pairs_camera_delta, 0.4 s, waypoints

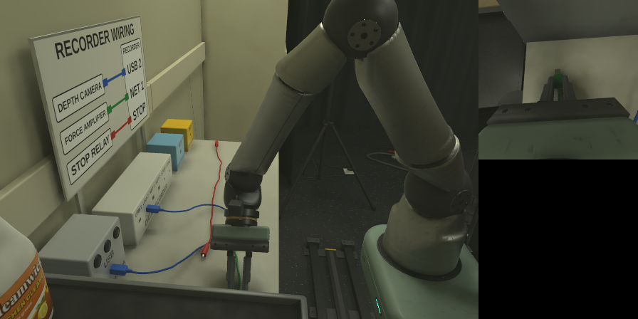R -3 248 678, -5 96 -27, -100 -4 5, 16. Base. Camera 537, 2 -90 -44

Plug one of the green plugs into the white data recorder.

position x=-7 y=-36 z=-1 rotation rx=-0.1 ry=+5.4 rz=+2.7 grip=-16 | base forward=+0 left=+0 turn_left=+0.0
